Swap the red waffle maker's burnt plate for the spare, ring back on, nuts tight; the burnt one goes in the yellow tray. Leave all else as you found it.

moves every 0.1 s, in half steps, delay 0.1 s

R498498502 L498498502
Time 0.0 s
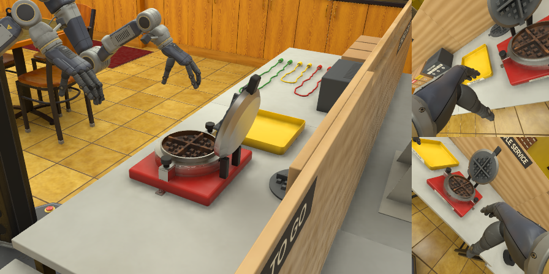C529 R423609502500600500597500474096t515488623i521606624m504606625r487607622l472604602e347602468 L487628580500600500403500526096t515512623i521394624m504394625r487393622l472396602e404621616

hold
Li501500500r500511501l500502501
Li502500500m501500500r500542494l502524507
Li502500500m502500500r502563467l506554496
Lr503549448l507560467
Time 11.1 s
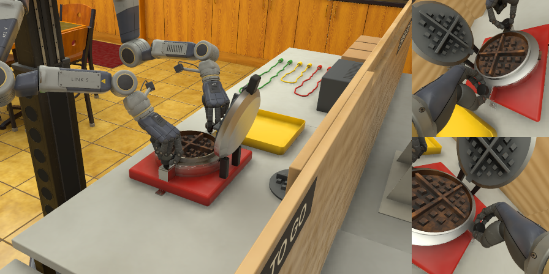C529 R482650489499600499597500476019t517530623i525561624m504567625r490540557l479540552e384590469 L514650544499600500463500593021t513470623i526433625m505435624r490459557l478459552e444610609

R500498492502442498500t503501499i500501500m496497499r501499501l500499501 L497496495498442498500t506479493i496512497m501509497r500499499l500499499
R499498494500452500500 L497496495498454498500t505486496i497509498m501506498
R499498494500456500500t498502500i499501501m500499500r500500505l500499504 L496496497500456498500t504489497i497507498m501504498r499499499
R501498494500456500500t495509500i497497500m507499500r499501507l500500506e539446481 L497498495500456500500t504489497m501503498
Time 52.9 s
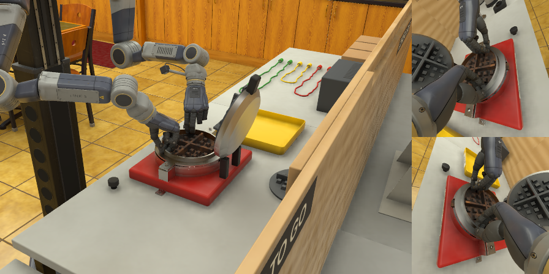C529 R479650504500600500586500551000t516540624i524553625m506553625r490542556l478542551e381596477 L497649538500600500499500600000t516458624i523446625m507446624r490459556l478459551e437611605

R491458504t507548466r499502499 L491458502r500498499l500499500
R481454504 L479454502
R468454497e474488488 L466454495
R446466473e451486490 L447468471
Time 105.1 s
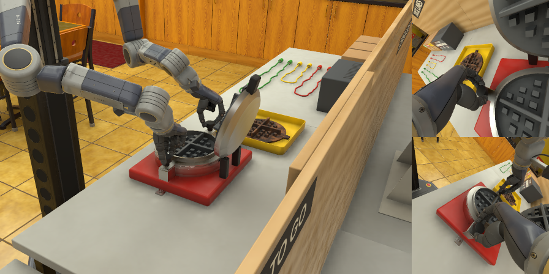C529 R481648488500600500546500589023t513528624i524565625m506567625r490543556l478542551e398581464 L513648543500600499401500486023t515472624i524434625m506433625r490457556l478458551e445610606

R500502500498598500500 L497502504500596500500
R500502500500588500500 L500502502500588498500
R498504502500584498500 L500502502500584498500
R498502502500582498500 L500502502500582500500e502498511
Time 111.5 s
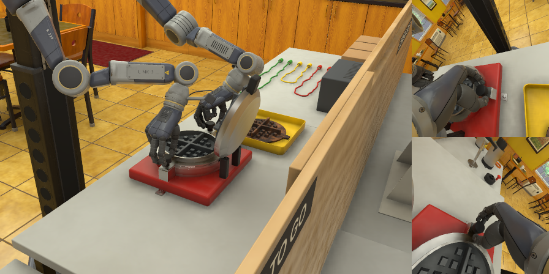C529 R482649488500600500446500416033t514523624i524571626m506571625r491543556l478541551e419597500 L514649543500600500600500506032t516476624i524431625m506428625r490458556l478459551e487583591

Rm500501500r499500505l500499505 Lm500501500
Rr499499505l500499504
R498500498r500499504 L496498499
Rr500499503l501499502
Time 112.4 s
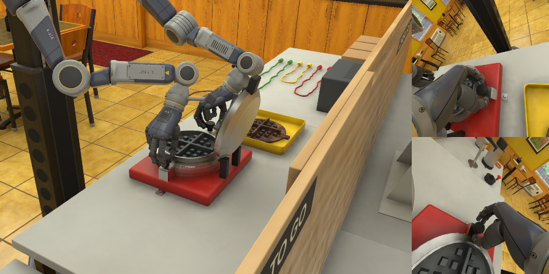C529 R482649488500600500448500414036t515521624i524573626m506572625r490540566l479538559e419596500 L514649543500600500600500509033t516477624i524430624m506429625r490458556l478459551e487583591

R494498501500400500500 L495500503498400500500
R493498503500390500500 L495496503498392498500i500501501e434572574
R495500503500390500500e396530489 L493496503500390500500t500501500i500500501r500500502l500501501
R498500502500390500500 L494498499500390500500l500501502
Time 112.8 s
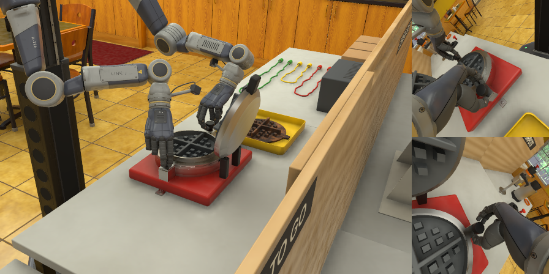C529 R482649488500600500520501402036t515521624i524573626m506572625r490540566l479539560e402603495 L514649544500600500568500573033t516477624i524430625m506429625r490458556l478459551e477596605

R498500500500392500500e406518511 L498498498500392500500i499499500m500499500r500503503l501502505
R498500498500394498500e422506502 L498498500500394500500i499498500r500501505
R498500498500396498500 L498498500500398500500t499501501
R496498497498402498500e464472435 L498498500500402500500r500500502l500500502
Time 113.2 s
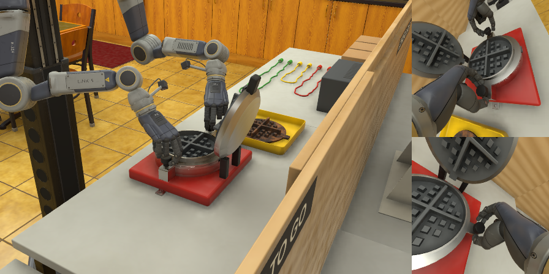C529 R482649488500600500585501447036t515521624i524573626m506572625r490540566l479539560e382607496 L513649544500600500492500600035t516478624i524429625m506428625r490460561l479461556e455608612

R496500497500406500500 L496498497500406500500r500500502l500500502
R495502495502410502500 L496500497500410498500r500500502e444508496
R497502493502414500500 L496500497500414498500r500500502l501500502
R499500494502414500500 L496500499500416500500r500500502
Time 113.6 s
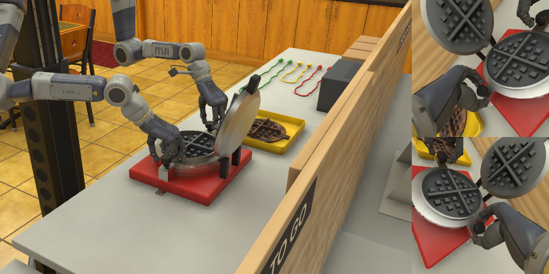C529 R481649488500600499599500515036t515521624i524573626m506572625r490540566l479539560e378597478 L513649544500600500429500571036t515479625i524428625m506428625r490460564l478461558e439611612

R501498496500414500500 L498500500500414500500r500500502
R500496498500412500500 L500500500500410500500e521498476
R502496500502406500500 L500498500500404500500
R502496500502398500500t500502500i500496499m500497500 L500498500500398500500t500496500i500502500m501503500
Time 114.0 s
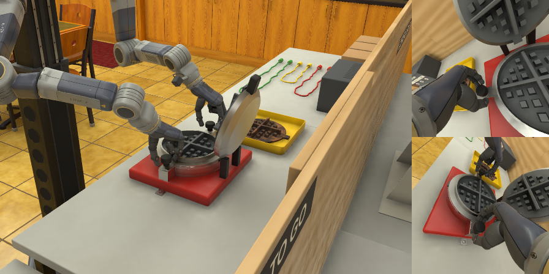C529 R481650487500600499561501579036t515521624i524573626m506572625r490540566l479539560e393584465 L513649543500600500400500502036t515479625i524428625m506428625r490460566l479461559e441611608

R502496500500392500500t500504500i500494499m500495500 L502498500500394500500t500494500i500504500m501504500
R502496502500390500500i500495500 L502500502500390500500m500504500
R502498502500390500500t500503500i500501500m500501500 L500498502502388500500t500495500i500504500m500502500
R500498502500402500500t500503500m500502500 L498496502502400502500t500500499i500504500m500499500
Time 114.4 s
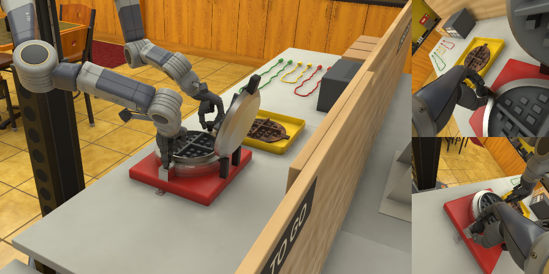C529 R482649487500600500483500599029t515525624i524569625m506569625r490540566l479539560e419575470 L513649543501600500430500428028t514474625i524432625m506431625r490460566l479461559e453605591

R498496502500474500500t500503500e532484515 L498498502500474502500t501496499i500501500m500502500
R496498501500560500500t500503500 L497500504500560500500t502484496i499505499m499509497r500500498l500500499
R490500500500602500500t501508498i499495499m500495498r500500499l500500499e389538452 L493498503500602500500t503473491i498511496m499513495r500500497l500500497
R492498500498610500500t502519494i499489498m499489496r500500497l500500497e380542467 L491498502502610500500t502469488i498512496m500514494r500500497
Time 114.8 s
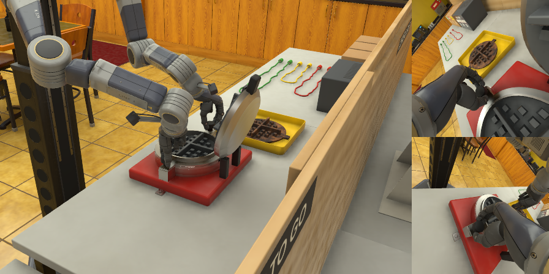C529 R482650487500600500495500600028t515527624i524571625m506570625r490540566l479539559e418575469 L514649543500600499422500437024t517472624i523434625m506432625r490460565l479461559e453605591

R495498503498610500500t503528489i498485496m499485494l501500497e382544486 L495498505500608500500t499471489i498514496m500515494r500500497l501499497
R497498504500608498500r500500497 L497498505500606500500r500500497
R499496504500600498500i498486496m500485495r500500497l501501498 L499498506500600500500t498473489r500500497l501499498
R500496502500590498500r500500497l500500498e434524515 L499498504498592500500t497475490i499513495r500500497l500500498
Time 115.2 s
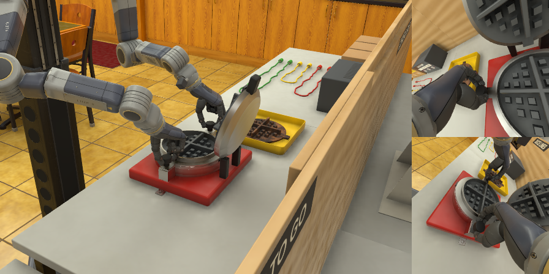C529 R481650487499600500575501566023t514530623i524568625m506568624r490540562l479539556e388586466 L513649543499600501402499521022t518470624i523434625m506432625r490460561l479460555e439611610

R500498502500586498500r500500497l500500498 L501498504498586500500t497478492i499512496m500514495l500500498
R501498504500586500500r500500497l500500498 L501498504498586498500t497479493i499510497m500513496r500499497l500500498
R501498504500584500500 L501498504498586498500l500499498
R501496504498588500500t504527490r500501498l500501498 L504498503498588500500t498479493e543498499
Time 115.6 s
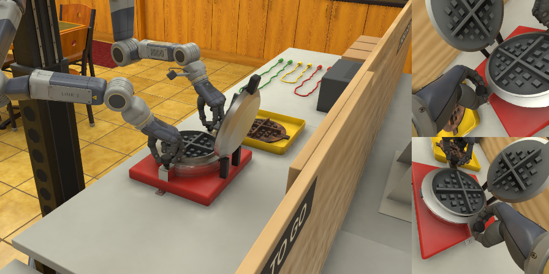C529 R481650487499600500599501516023t514530623i524568625m506568625r491540559l479540553e380591471 L513649543500600501429499570023t516471624i524435625m506431626r490459558l479460552e436611612

R502496502498594500500 L504498503498592500500t498479493i498508498r499499499l500499499
R504496501500598500500 L505498505498598500500t499480493i499506498m500511496
R502498500500604500500m500487495r499501499l500501499 L505498503500606500500t499481494r500498499
R500498500498610500500e568508528 L506500501500610500500t499482494i499506498m500510496
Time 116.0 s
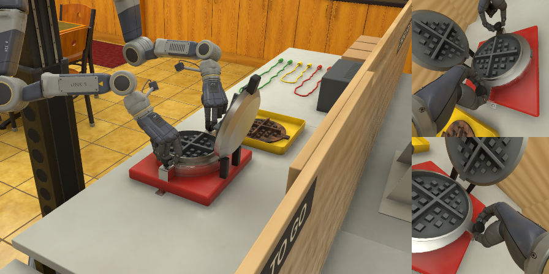C529 R481649488500600501585501447023t514529624i524567625m506567625r491541557l479541552e379605491 L513649544500600501492499600023t515471624i524435625m507432626r490458556l478459551e448610611

R500498500498612502500t505526490i498489497m499488495r499501499l500501499 L506500499498610502500t499480494m499511496
R500498498498610502500 L504498499498610502500t498479493i499507498
R500498498498610502500r500502499 L504498499498612500500t498476492i498509498m499513496
R500498498500612502500t503516495i499493498m500493497r500501500e614464509 L503500496498612500500t499485496i499505499m500508498
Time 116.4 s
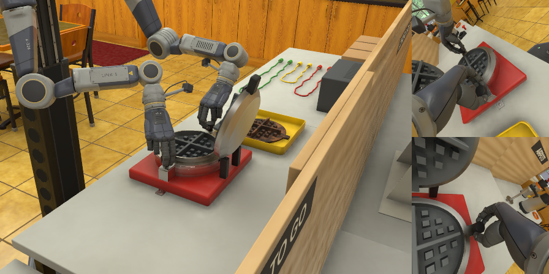C529 R482650488501600500508500400023t514529624i523567625m505567625r490542556l478542551e403603496 L513649544500600500576500565023t516471624i524435625m506432625r490457556l478459551e476597603

R500496498500612500500t500503500i500499500m501499500r500499500 L503498496500610500500t500498500i500501500m500502500
R500496498500578502500t500499500i500501500m501501500 L501498496500576500500t500502500i500499500m500499500
R498498500500492502500t501498500i500503500m500503500 L499500496500490500500t499503500i500498500m500498500
R496498501502420502500t502498500i500504500m500503500e433524476 L498500498500420500500t498504500i500497500m500497500e465548558
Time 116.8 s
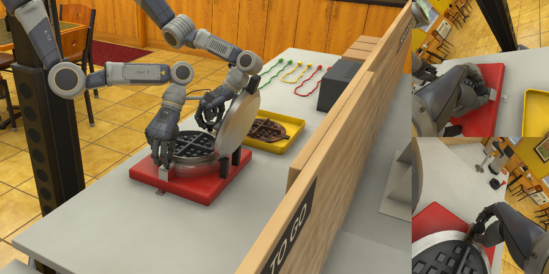C529 R483649487501600499458500409028t513526624i523568625m506569625r490541556l478542551e417598499 L514649543500600500598500520027t517473625i524433625m506431626r490457556l478459551e485586594

R491498504502394502500t501498499i500504500m500504500 L495496503498394500500t499503500i500498500m500496500
R491498504500390502500i501500500m500501500 L493494503498390500500i499498499m500498499
R493500503500388500500i500499500e394524498 L496496501500390500500t500503500r500501501l500501501
R498500502500388500500t500498500r500499504l500498504 L498498498500390500500i500499500r500501502l501502503
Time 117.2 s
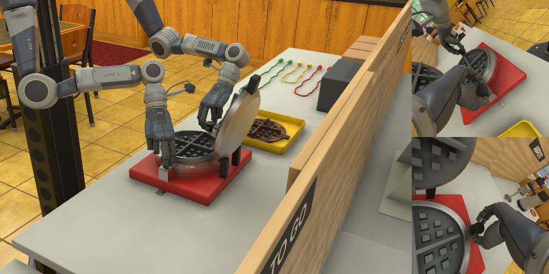C529 R482649488500600500535500406033t514523623i524571625m506572625r490541556l478542551e398604495 L513649544500600500555500584033t516477625i524429625m506427625r490457556l478459551e472600606

R498500500500390500500t500498501i500501500m500501500l500499503e418508501 L498500498500390500500r500502506l500502505
R498500498500394498500t501498501r500499506l501498505 L498498500500394500500t499501500i500499501r500501504
R498500498500400498500l501500503e460474437 L498498500500402498500l500500502
R498500500500406500500r500500504l500500503 L496498497500408498500r500500502l501500502
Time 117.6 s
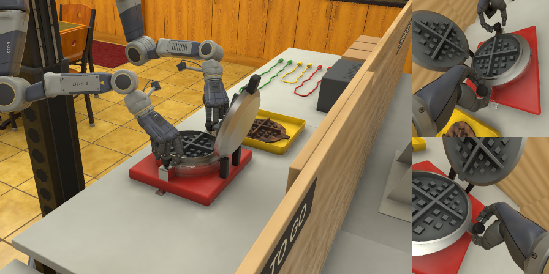C529 R482649488500600499596499471036t515521624i524572625m506573625r490540562l479540556e378604490 L513649544500600500468500595036t515479625i524428625m506427625r490459561l478461556e445610612

R496502497502412502500r500501503l500500502 L496498497500412500500e443506498
R497502495502414500500r500500502 L498500498500414500500r500500502
R497500495502416500500r500500502l500500501 L496502499500416500500r500500502l500500502
R498498498502416502500r500500501l500500501 L496500499500416500500
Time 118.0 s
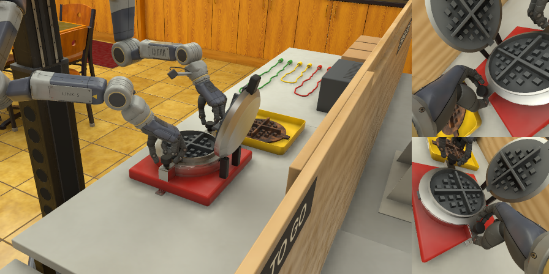C529 R481650488500600499596500528036t515521624i524572625m506573625r490540565l478540558e379594473 L513649543499600500421500561036t515479625i524428626m506427625r490459563l479461558e437611612

R500498498502416500500 L500498500500416498500r500500502l500500502
R502496498502410500500 L502498500500408498500e530496463
R500496500500400500500 L500500500500400500500r500501501
R502498500500394498500l501499501 L500498500500394500500
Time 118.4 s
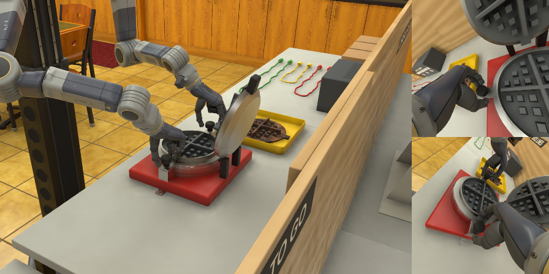C529 R481650487499600499549501587036t515521624i524572625m506573625r490540566l478540559e397582464 L513649543500600500401500489036t515479625i524428626m506427625r490459566l479461560e442610605

R502498502500392498500t500501500 L502498502500390500500t500499500i500501500
R502496502500390500500t500505500i500496500m500496500 L502498502500390500500t500494500i500506500m500504501
R500496502500390500500e628450553 L500498502500390502500
R499496504500420500500t500505500m500496500 L498498502500418502500t500495500i500506500m500505500
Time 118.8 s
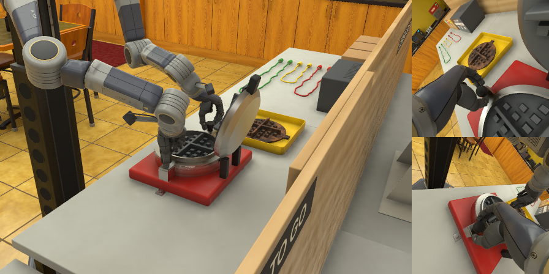C529 R482650487500600500479500598032t515524624i524570625m506571625r490540566l479539560e416576468 L514649543501600500433500426030t515476625i524431626m506429626r490460566l479461560e451606592

R500496502500464500500t500504500i500501500m500496500 L496498501502464502500t500499500i500501500m500501500
Rt500504500m500496500 Lt501488496i499506498m500506497r500500499l500500498
Rt501510497i499494499m500496498r500500499l500500499 L496498501500500500500t503476492i498511496m500511495r500500497
Rt502521493i498488498m500491496r500500497l500500497 Lt503471489i498515495m499514494l501500497
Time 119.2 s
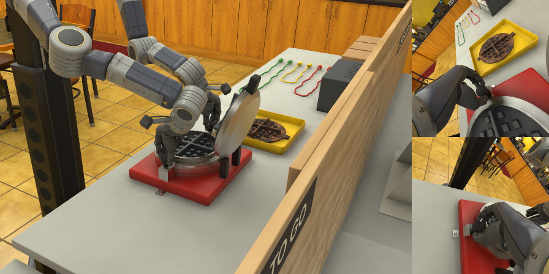C529 R482649487500600501454500589026t515528624i524569625m506567625r490540566l479539560e428571475 L513649543500600500455500411024t515472624i524434625m506432625r490460564l479461558e455601583

Rt503529489i498485496m500486494l501500497 Li498516495r500500497
R496498501498530500500r500500497l501501497 L497498504500530500500t503472489i497516495m500514495r500500497l501499497
R494500501498574500500t503528489i498484495m500485494r500500497l501501497 L497498504500574500500
R494500501500602500500t504528489r500500497e392538449 L497498504500602500500r500500497l500500498
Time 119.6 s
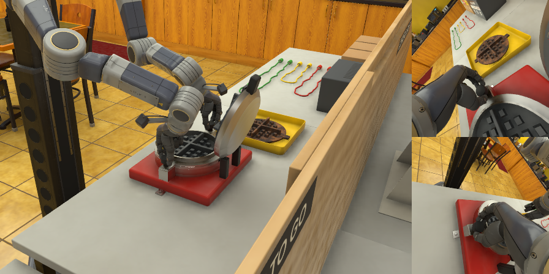C529 R482649487500600500479500598023t514529624i524568625m506567625r490540562l479540555e420574470 L513649543500600500433500426023t515471624i524434625m506433625r491460561l479460555e452604589

R494500501500610500500r500500497l500500498 L497498504500608500500t502473490i498515495m499513495l500500498
R496500501500610500500 L497498504500608500500t501475491i498514496m499512496r499499497l500500498
R496500501500608500500t507527489i498486496r500501497l500500498e389540493 L497498504498608500500t501477492i498513496m500511496l500499498
R495500503500602500500t506526490m499487495l500501498 L497498504498602500500t500480494i498512497m500509497
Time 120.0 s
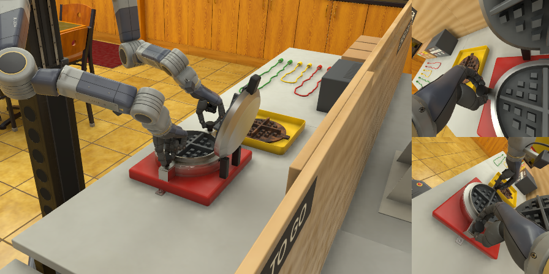C529 R482649487499600500548501588023t513529624i524568625m506567625r490540559l479540553e400581465 L513649543499600500401499488023t516471624i524434625m505433625r490460558l479460553e444610603

R497500504500592498500t506525491i498487497 L498498502498590498500t500481494r500499499l500499499
R497500504500584498500t506524492r500501499l500501499 L500498502498584498500t500483495i498511497m500509497l500499499
R497500505500582500500m500488496l500501499 L500498502500582500500t500484495m501508497r500499499
R499500506500582500500t505523492m500489496r499501499 L500498502500582500500i499510497r500499499
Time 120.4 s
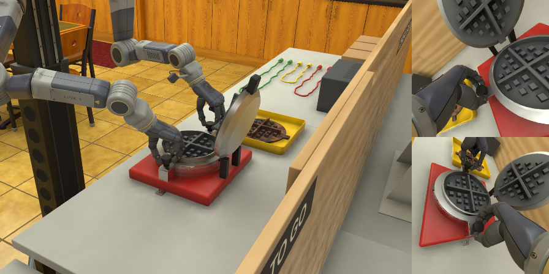C529 R481649487500600500593500538023t515529624i525568625m505566625r490541557l478541551e383588467 L513649543500600500415500553023t515471624i524434626m506432625r490459557l478459551e436611611

R501500506500584500500t505522492i497488496r499501499 L500498502498582500500t500482495i499511497r500498499
R501500506498588500500t505522493i498489497m500490496r500501499 L500500502498588500500t501481494m500509497
R501498504498594500500t505521493i498490497r500501499 L502500502500594500500t502480494e570490488
R501498504500602500500t505522493e533544587 L502500502500600500500
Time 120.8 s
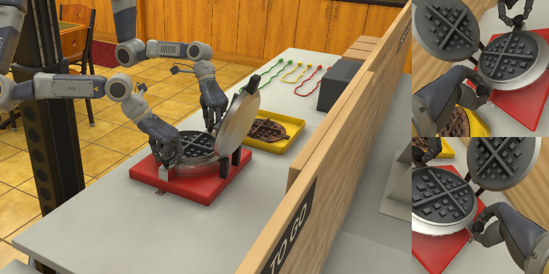C529 R481649487500600500594500465023t515528624i524567625m506566625r490542556l478542551e379603488 L513649543500600500473500596023t514472624i524435625m506433625r490457556l478458551e445610609

R501500504500608500500m500491497 L502500500500606500500t502481494
R502500502498610500500t505523492i498489497e580500517 L502500500500610500500
R502500502498612500500 L502500500500612500500
R502500500498612500500t505524492m500490496 L500500500500610500500
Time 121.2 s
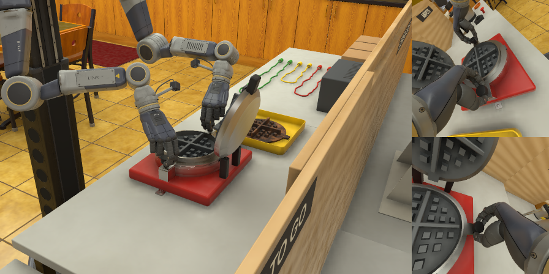C529 R481649488500600501548501412023t515528624i524567625m505566625r490543556l478542551e388606495 L513649544500600500543500590023t515472624i525435625m506433625r490457556l478458551e461605606

R502500500498612500500t505521493i499490497m500491497e615468506 L500500498500610500500t500484496i498508498m500507498
R502498498500612500500t502509498i499496499m500496499 L500500498502610500500t500493498i499503499m500503499
R502498498500604500500t500499500i500501500m500501500 L500500498502604500500t500501500i500499500m500499500
R502498500500536502500t501499500i500503500m500502500 L498500500500536500500t500502500i500499500m500498500
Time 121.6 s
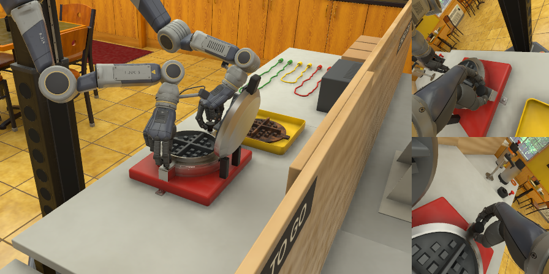C529 R482649488501600500459500409025t513526624i524567625m505566625r490543556l478542551e416598498 L514649543500600500598500520025t516473624i524433626m506432625r490457556l478458551e484587592

R500500500500448502500t502498500i500504500m500503500 L498500500500448498500t500503500i500498500m500497500
R496498501500402500500t501497500i500505500m500503500e414530474 L496500501500400498500t500504500i500497500m500497500
R491498504500390500500t501498500i500502500m500503500 L493498503500390500500t500504500i499496500m500497500r500502504l500501501
R493500503500390500500t500498500e394528490 L494498501498390500500i499497499m500499500l501502505
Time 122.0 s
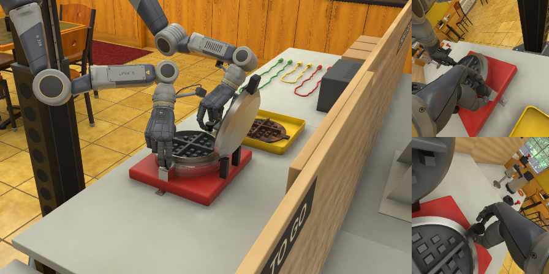C529 R482649488500600500515500401033t515523624i524572625m505570625r490543556l478542551e401603495 L514649544500600500571500570034t515477624i525429626m506428625r490458557l478459551e473599602

R498500502500390500500t500498500r500498503l500499501 L496498499500390500500r500502507l500501504
R498500500500390500500m501501500r500498506l501498505e407512505 L498498500500390500500l500501502
R498498500500390498500r500499505l500499504 L498500500500392500500r500500503l500500502
R498498500500396498500r500500503l500499503e448482455 L498500500500398500500i500501500r500500502
